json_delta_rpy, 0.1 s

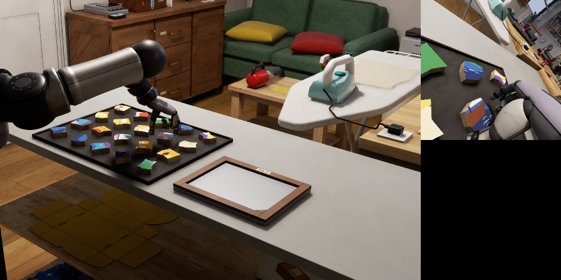R 547 -285 879, 0 0 -100, 38 -93 0, 45, tips 13 0 105, 13 78 106, 5 36 63, -8 33 55. Base. Camera -913 -849 1522, 88 26 -39, 29 -96 3

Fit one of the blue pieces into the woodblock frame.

{"arm": {"position": {"x": 0.2, "y": -0.2, "z": -2.0}}}
